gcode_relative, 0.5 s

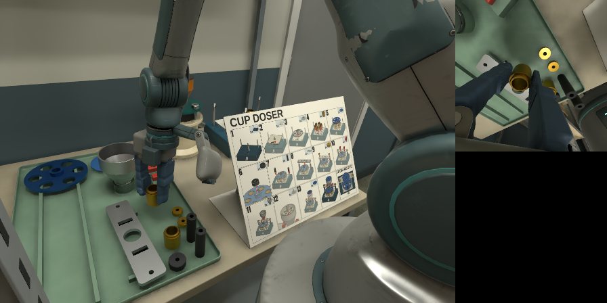R 455 129 81, -6 10 -99, -84 -54 0, 35. Base. Camera 1 275 483, 70 -50 -50, -54 -84 8

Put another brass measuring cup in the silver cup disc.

G91 G1 X0.6 Y0.3 Z13.7 A-0.4 B-0.3 C-3.2 S25.6
